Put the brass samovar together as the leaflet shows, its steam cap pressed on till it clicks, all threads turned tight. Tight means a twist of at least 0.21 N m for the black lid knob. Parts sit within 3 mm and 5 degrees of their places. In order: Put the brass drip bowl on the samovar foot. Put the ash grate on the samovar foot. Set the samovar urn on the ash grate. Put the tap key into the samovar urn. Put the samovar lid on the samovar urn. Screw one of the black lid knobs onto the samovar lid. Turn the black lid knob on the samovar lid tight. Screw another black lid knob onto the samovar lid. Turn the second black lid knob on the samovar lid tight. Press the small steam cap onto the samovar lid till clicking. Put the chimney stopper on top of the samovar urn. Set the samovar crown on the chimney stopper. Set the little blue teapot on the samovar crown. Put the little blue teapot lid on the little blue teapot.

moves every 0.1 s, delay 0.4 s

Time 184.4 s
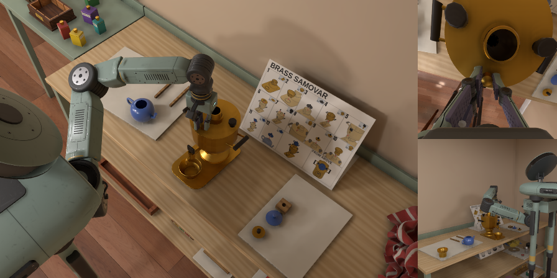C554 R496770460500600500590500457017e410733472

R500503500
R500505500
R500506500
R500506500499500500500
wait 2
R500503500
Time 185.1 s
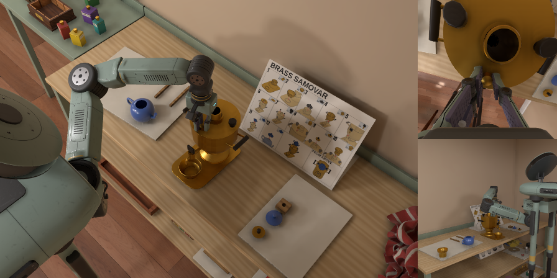C554 R496771460500600501590500457017e409734473

R500501500500500500510
R500500500
hold
hold
hold
hold
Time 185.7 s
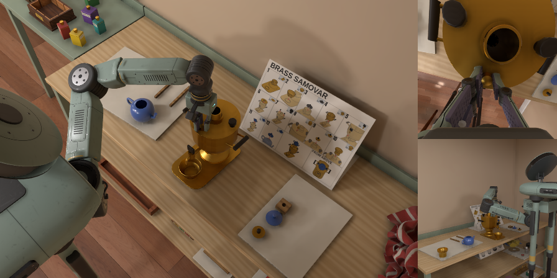C554 R496771460501600500590499457018e409734473

R500488500e501491497
R501476499e503483494
R504473493500499500500e508483494
R508477486
R516489473500498500500
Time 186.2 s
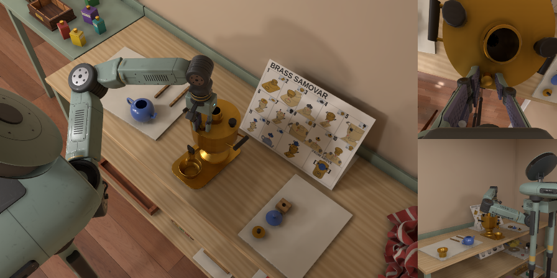C554 R496769460501600500590499457027e409733472

R524501462500496500500
R527511456500495501500
R526517457500496500500
R525522458500496500500
R524524460500496500500
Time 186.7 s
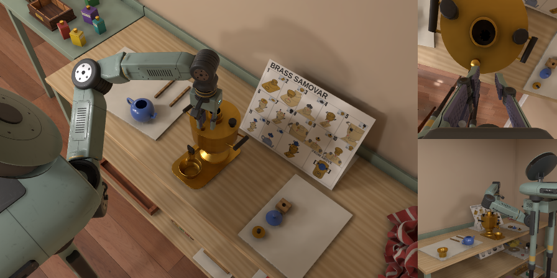C554 R501760452501600500591499459027e415726470

R525528460499496499500
R523529462499496499500e536518496
R522531463500495499500e538522495
R522532464500495500500e536515491
R522533464500496500500
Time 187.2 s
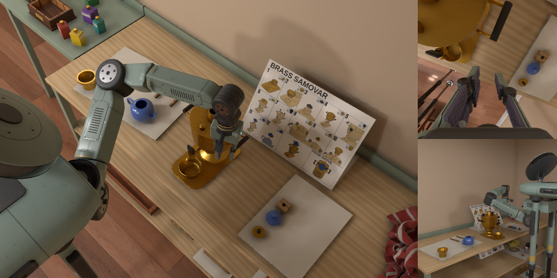C554 R516771430499600501594501467027e433724467

R522534465499496499500
R521535465499496499500
R521535466500496499500
R521534466500496499500
R520533467500496499500
